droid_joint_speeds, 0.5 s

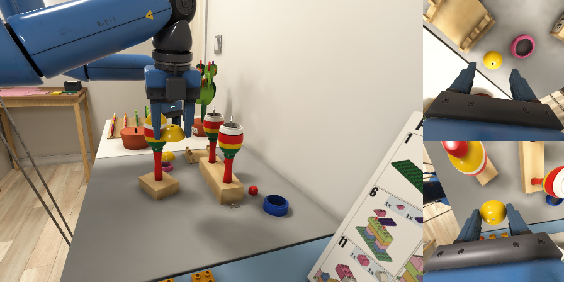R joints -17 1 110 8 -109 111, 419 -83 195, 0 14 -99, 100 -2 0, 51. L joints 0 3 88 0 -91 127, 450 213 76, -1 0 -100, -80 -60 1, 68. Torso joints 830. Base. Camera 347 -535 339, 31 89 -34, 95 -31 4

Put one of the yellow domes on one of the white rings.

[-0.04, 0.65, -0.57, -0.19, -0.16, -0.25, 0.59, 0.01, 0.02, -0.22, 0.00, 0.20, -0.01, 0.27, 0.000, 0.000, 0.000, 0.000]
